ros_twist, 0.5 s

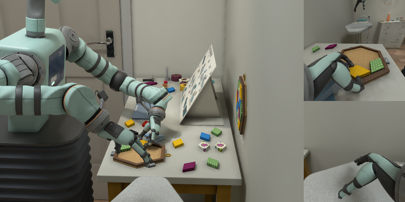R 421 -463 203, 22 36 -91, 85 -53 0, 81, tips 13 -10 103, 18 89 104, 3 90 105. L 391 7 12, -57 -31 -77, -50 87 2, 20, tips 14 -16 90, 14 -61 91, 5 -37 55. Base. Camera 562 -1456 705, -9 94 -34, 100 8 -2

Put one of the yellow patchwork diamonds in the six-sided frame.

right_twist: {linear: {x: 0.000, y: 0.000, z: 0.000}, angular: {x: 0.00, y: 0.00, z: 0.00}}
right_gripper: {position: 0.081}
right_thumb: {thumb_x: 0.000, thumb_y: 0.000, thumb_z: 0.000}
right_index: {index_x: 0.000, index_y: 0.000, index_z: 0.000}
right_middle: {middle_x: 0.000, middle_y: 0.000, middle_z: 0.000}
left_twist: {linear: {x: -0.002, y: 0.002, z: 0.004}, angular: {x: 0.00, y: 0.00, z: 0.00}}
left_gripper: {position: 0.019}
left_thumb: {thumb_x: 0.004, thumb_y: 0.006, thumb_z: 0.003}
left_index: {index_x: -0.001, index_y: -0.010, index_z: 0.004}
left_middle: {middle_x: 0.000, middle_y: 0.000, middle_z: 0.000}
cmd_vel: {linear: {x: 0.000, y: 0.000}, angular: {z: 0.000}}
